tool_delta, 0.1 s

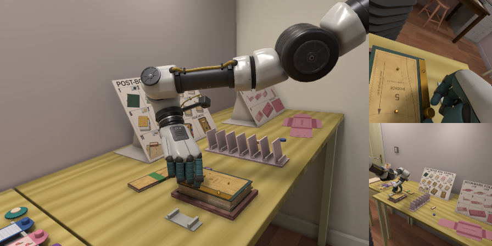R -3 278 517, 0 100 0, 37 0 -93, 12, tips 17 28 107, 17 65 108, 6 44 74, -10 41 65, -21 39 59. Base. Camera 1092, -1 25 97, 100 5 0

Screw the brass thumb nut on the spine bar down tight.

R501499500500500503494t500504500i501495500m500499500r500500500l500501499 B500500500
